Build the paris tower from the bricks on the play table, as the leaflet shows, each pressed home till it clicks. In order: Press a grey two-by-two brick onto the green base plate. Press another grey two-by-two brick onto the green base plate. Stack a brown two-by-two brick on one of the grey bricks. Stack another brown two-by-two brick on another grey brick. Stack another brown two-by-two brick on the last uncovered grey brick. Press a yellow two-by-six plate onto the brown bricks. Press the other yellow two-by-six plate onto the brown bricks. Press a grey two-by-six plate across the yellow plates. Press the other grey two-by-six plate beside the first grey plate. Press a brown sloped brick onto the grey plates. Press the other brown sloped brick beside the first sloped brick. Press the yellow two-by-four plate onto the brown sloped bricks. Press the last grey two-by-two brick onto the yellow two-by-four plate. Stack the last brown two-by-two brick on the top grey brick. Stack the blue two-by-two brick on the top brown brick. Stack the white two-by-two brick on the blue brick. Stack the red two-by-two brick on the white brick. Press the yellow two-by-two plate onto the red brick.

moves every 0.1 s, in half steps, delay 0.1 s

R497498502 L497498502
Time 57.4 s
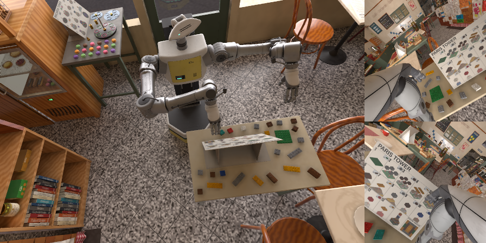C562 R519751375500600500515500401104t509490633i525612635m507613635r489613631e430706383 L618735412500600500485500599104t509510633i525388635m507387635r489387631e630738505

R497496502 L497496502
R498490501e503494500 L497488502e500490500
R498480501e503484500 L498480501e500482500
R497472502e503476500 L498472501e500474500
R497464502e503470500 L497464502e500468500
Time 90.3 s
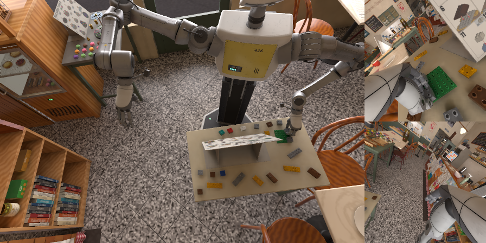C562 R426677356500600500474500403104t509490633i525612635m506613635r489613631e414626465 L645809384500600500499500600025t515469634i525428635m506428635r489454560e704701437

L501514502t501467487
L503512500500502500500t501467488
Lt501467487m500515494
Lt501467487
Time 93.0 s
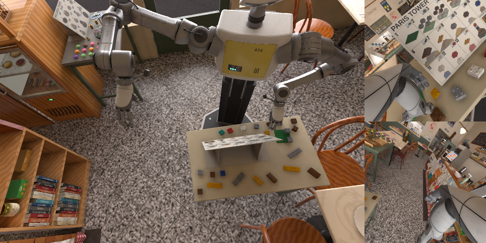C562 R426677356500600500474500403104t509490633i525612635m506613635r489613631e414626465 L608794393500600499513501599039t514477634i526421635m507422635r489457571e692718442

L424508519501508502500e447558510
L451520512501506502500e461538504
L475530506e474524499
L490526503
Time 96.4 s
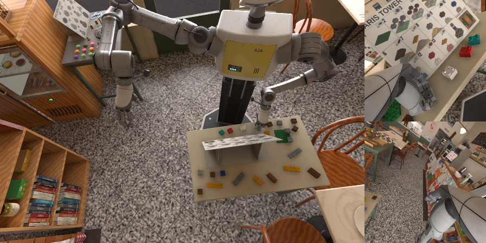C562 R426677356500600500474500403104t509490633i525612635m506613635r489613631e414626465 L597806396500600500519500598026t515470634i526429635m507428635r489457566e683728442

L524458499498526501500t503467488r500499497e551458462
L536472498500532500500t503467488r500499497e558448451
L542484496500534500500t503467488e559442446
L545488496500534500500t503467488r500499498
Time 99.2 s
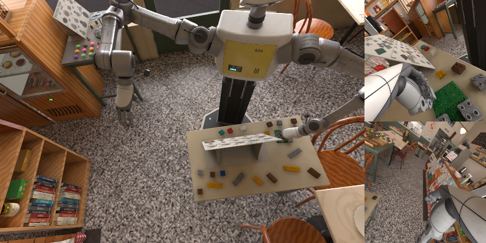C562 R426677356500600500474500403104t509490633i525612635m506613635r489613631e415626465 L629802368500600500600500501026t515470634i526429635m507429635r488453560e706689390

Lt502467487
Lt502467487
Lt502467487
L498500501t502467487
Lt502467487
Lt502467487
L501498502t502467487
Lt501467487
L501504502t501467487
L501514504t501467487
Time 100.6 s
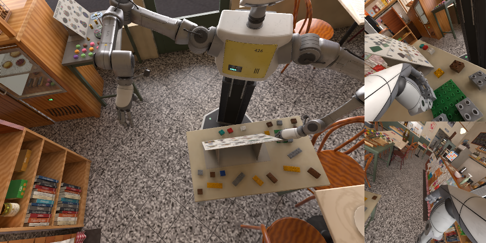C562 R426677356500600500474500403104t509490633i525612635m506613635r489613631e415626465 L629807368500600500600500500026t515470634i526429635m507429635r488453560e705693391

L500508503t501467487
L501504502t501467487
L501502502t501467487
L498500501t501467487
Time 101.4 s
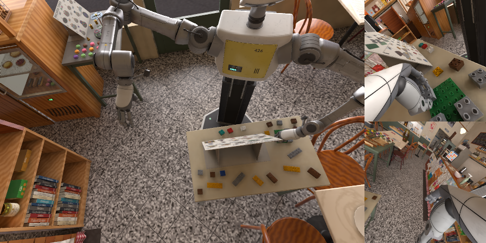C562 R426677356500600500474500403104t509490633i525612635m506613635r489613631e415626465 L629809368500600500600500500025t515470634i526429635m507429635r488453560e704695391

Lt501467487
L499500506t501467487
L498500504t501467487
L498500501t501467487
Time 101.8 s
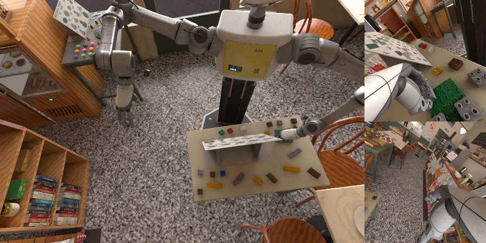C562 R426677356500600500474500403104t509490633i525612635m506613635r489613631e415626465 L629809369500600500600500501026t515470634i526429635m507429635r488453560e705695391

L499502498t501467487
L500508500t500467487
L500512500t500467488
L501514502t500467488
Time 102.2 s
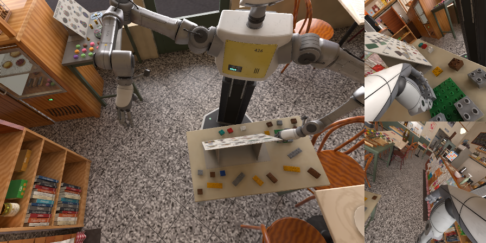C562 R426677356500600500474500403104t509490633i525612635m506613635r489613631e415626465 L629809368500600500600500501025t515470634i526429635m507429635r488453560e704695391

L501512502t500467488
Lt500467487m500515494
Lt500467487
Lt500467487
Lt500467487i497516495
L503506500t500483495i499508498m499508497
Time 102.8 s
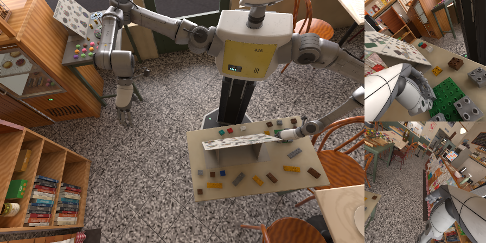C562 R426677356500600500474500403104t509490633i525612635m506613635r489613631e415626465 L629810369500600500600500501025t515471634i525429635m508429635r488453560e704696391

L503500500t500500501i501500500m499500500
L503496500t500501500i501500500m500499500
Li500499500
Lt500500499m500499500
Li499499500m500499500
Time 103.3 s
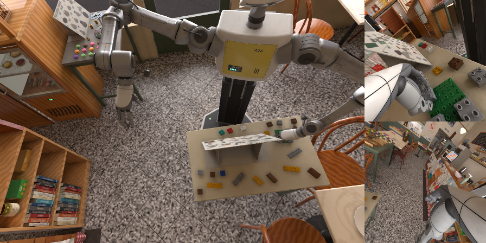C562 R426677355500600500474500403104t509490633i525612635m506613635r489613631e415626465 L629809368500600500600500501030t515474634i526428635m508427635r488453560e704695391

Lt500503500i500496500m500496500
Lt499503500
Lm500498500
Lt500501500i500499500m500499500r500502505
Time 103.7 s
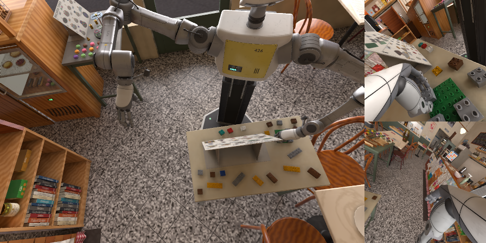C562 R426677356500600500474500403104t509490633i525612635m506613635r489613631e415626465 L629809368500600500600500500036t514476634i526424635m508424635r488453560e704695391

L498490501t500501500i500498500m499498500r501503507
L500474503r501502508
L503460510r500501506
L506448521500502500500i499499500r500501504
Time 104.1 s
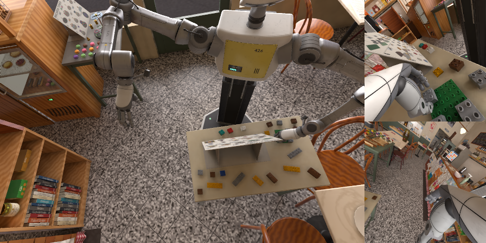C562 R426677356500600500474500403104t509490633i525612635m506613635r489613631e415626465 L629806369500600500600500500039t514477634i526422635m507422635r489456568e706691390

L511448544500504500500
L517460572501508502500
L519474591501510502500r500500501
L521484597500508500500
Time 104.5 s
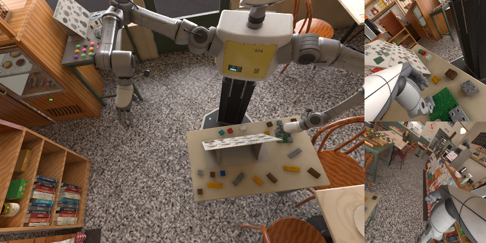C562 R426677355500600500474500403104t509490633i525612635m506613635r489613631e415626465 L632796380500600500600500496039t514477634i525421635m507422635r489457571e710681396

L521494592500508500500
L517506580500508500500
L512516559
L508526534500502500500
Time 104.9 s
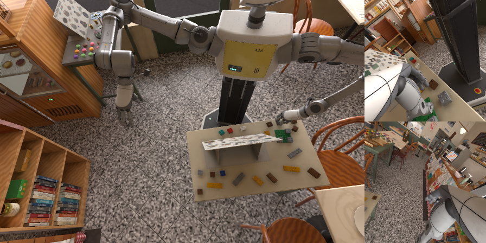C562 R426677356500600500474500403104t509490633i525612635m506613635r489613631e415626465 L635796398500600500600500491039t514477634i525421635m507422635r489457571e712680408

L505526516
L502520506
L500512503
hold
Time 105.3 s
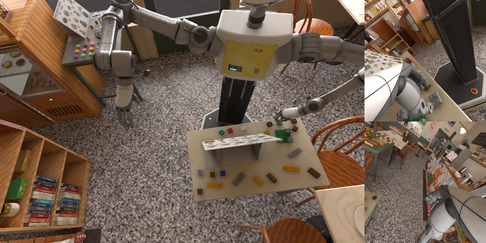C562 R426677356500600500474500403104t509490633i525612635m506613635r489613631e414626465 L636801401500600500600500490039t514477634i525421635m507422635r489457571e711684411

hold
hold
L501508502
L503520500
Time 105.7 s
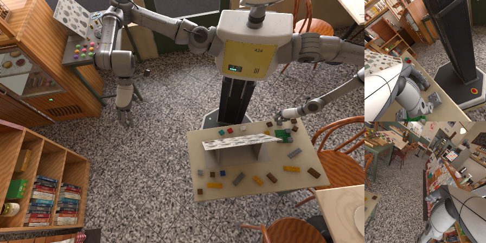C562 R426677356500600500474500403104t509490633i525612635m506613635r489613631e415626465 L636802401500600500600500490039t514477634i525421635m507422635r489457571e711685411

L503526500
L501528502
L500526503
L500524503t500499500i500501500m500501500
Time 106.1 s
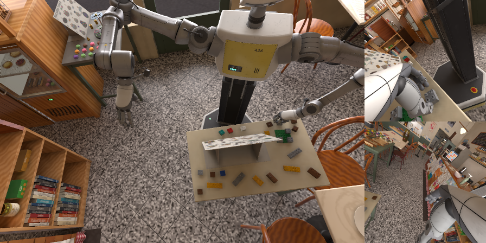C562 R426677356500600500474500403104t509490633i525612635m506613635r489613631e415626465 L636808401500600500600500490039t514477634i525421635m507422635r489457571e710690412

L501518502t501496500i500504500m500504500
L501512502
Lt501496500i500504500m500504500
L501502502t500497500i500504500m500504500
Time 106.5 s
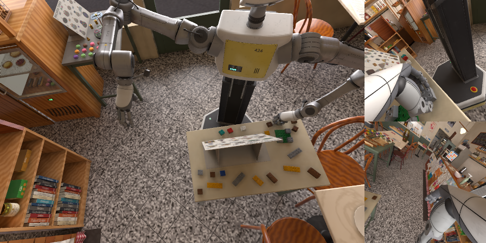C562 R426677356500600500474500403104t509490633i525612635m506613635r489613631e414626465 L636811401500600500600500490032t515473634i525425635m507426635r489457571e709693413

Lt500497500i500504500m500504500
Lt500502500i500505500m500499500
Lt501490498i500504499m500504499r500500499
Lt502477493i499510497m500510496r500500497
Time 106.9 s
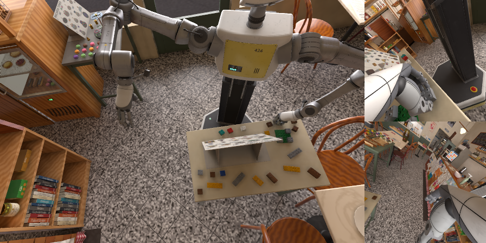C562 R426677356500600500474500403104t509490633i525612635m506613635r489613631e414626465 L636811401500600500600500490029t515474634i525429636m507427635r489457571e709693413

L500498500t504466488i498514495m499515494
L500484500t503468489r500500497
L500468500t503469489i498516495m499516494r500500497
L499452498501498502500t503469489r500500497
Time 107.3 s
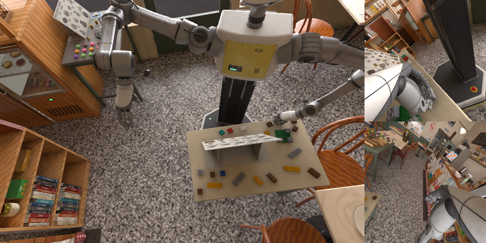C562 R426677356500600500474500403104t509490633i525612635m506613635r489613631e414626465 L636807401500600500600500490026t515470634i525428635m506428635r489457567e710690412

L494442489501496502500t503469489r500500497
L482446463500492500500t503469488r500499497
L473462440500490500500t503469488r500499497
L471484434500490500500t503469488r500499497
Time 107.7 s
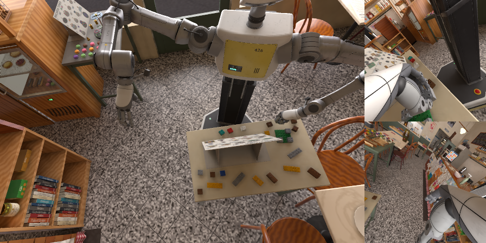C562 R426677356500600500474500403104t509490633i525612635m506613635r489613631e414626465 L633797393500600500600500495026t515470634i526429635m506428635r489456563e711682403

L472504443498490501500t503469488
L484518465t503469488r500499498
L492526486t503469488
L499522498500498500500t503469488r500498499
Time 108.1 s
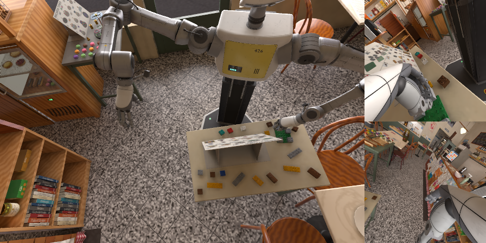C562 R426677355500600500474500403104t509490633i525612635m506613635r489613631e415626465 L629800385500600500600500500026t515470634i526428635m506428635r489455561e709686397

L501514502t503469488
L500506500t503469488
Lt503469488
Lt503469488
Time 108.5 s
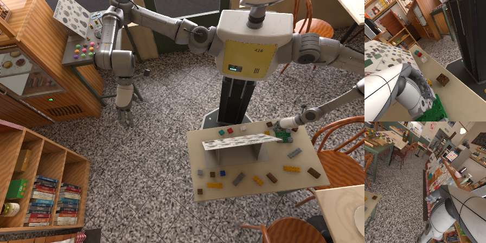C562 R426677356500600500474500403104t509490633i525612635m506613635r489613631e415626465 L629802384500600500600500501026t515470634i526428635m506428635r489453560e708688397

Lt502469488
L502502503t502469488
L505510504500502500500t502469488
L508518501500504500500t502469488e496520515
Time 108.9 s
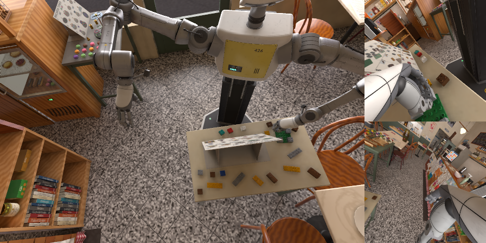C562 R426677356500600500474500403104t509490633i525612635m506613635r489613631e415626465 L629803385500600500600500500026t515470634i526428635m506428635r489453560e708689397

L507522500t502469488e496522515
L504520502500502500500t502469488
L501514502t502469488
L501510502t502469488
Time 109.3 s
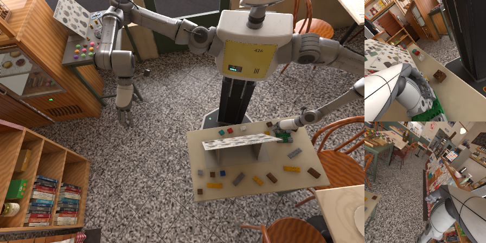C562 R426677356500600500474500403104t509490633i525612635m506613635r489613631e415626465 L630807385500600500600500498026t515470634i526428635m506428635r489453560e707693400

Lt502469488
L500502503t502469488
L498500501t502469488
L498500501t502469488
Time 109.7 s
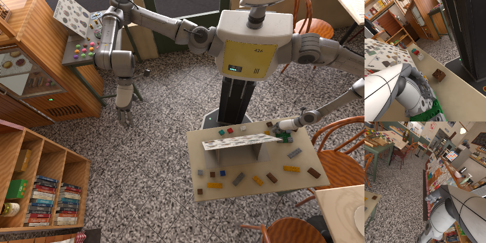C562 R426677356500600500474500403104t509490633i525612635m506613635r489613631e415626465 L630808385500600500600500498026t515470634i526428635m506428635r489453560e707694400

L500500500t502469488
L503500498t502469488
L506500501t502469488
L505500504t502469488
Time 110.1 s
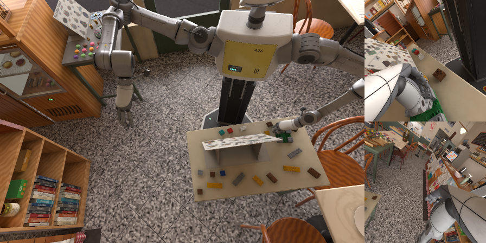C562 R426677356500600500474500403104t509490633i525612635m506613635r489613631e415626465 L630808384500600500600500498026t515470634i526428635m506428635r489453560e707694400

L502500506t502469488
L498500507t502469488
L498500504t502469488
L499500498t502469488
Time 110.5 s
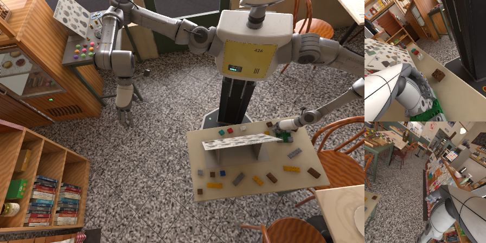C562 R426677356500600500474500403104t509490633i525612635m506613635r489613631e415626465 L630808385500600500600500498026t515470634i526428635m506428635r489453560e707694401

L500504497t502469488
L500510500t502469488
L501512502t502469488
L501514502t502469489
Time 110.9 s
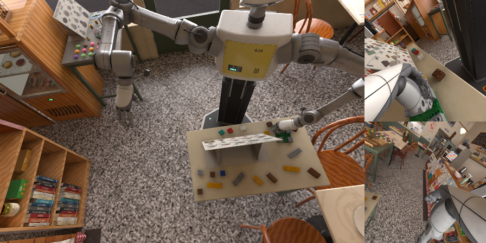C562 R426677356500600500474500403104t509490633i525612635m506613635r489613631e415626465 L630809385500600500600500498026t515470634i526429635m506428635r489453560e707695401

Lt502469489
Lt502469488
Lt502469488
Lt502469488
Lt501476493i498512497m500512496
L503502500t500492498i499504499m500504499
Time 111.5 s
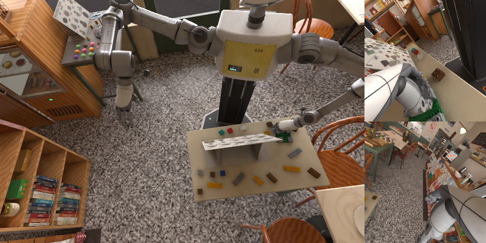C562 R426677356500600500474500403104t509490633i525612635m506613635r489613631e414626465 L630810385500600500600500498026t515471633i526429635m507429635r489453560e707695401

L503498500t500501500i500499500m500499500
L500498500
Li500499500m500499500
Lt500500499i500499500m500499500
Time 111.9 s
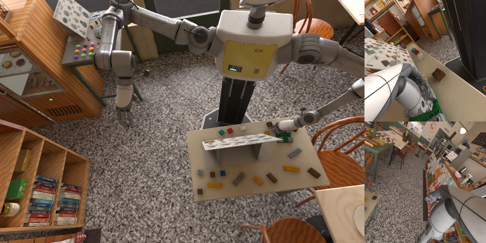C562 R426677355500600500474500403104t509490633i525612635m506613635r489613631e415626465 L630809384500600500600500498030t515473634i526427635m507427635r489453560e707694400

Lt500502500i500497500m500497500
Lt499503500i500496500m500496500
L501496502i500497500m500497500
L501484502t499503500i500497500m500497500r500502504
L500468503r500503507
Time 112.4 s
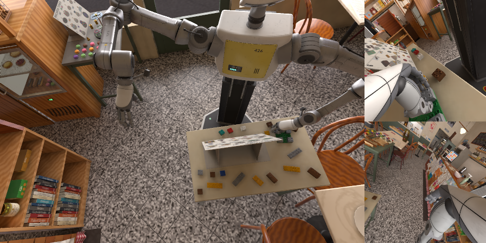C562 R426677356500600500474500403104t509490633i525612635m506613635r489613631e415626465 L630808385500600500600500498036t514476634i526423635m507423635r489453560e707693400

L496452508500494500500r500503507
L489444518500488500500r500501506
L475450536500480500500r500500504
L461466552501474502500r500500503
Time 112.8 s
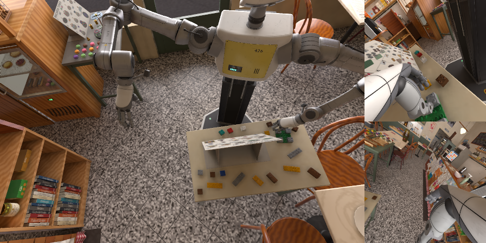C562 R426677355500600500474500403104t509490633i525612635m506613635r489613631e415626465 L628798387501600500600499505040t514477633i526422635m507421635r489457569e709684398

L459486556500474503500
L464502549498478501500r500500501
L478518534500486500500
L488526517500492500500
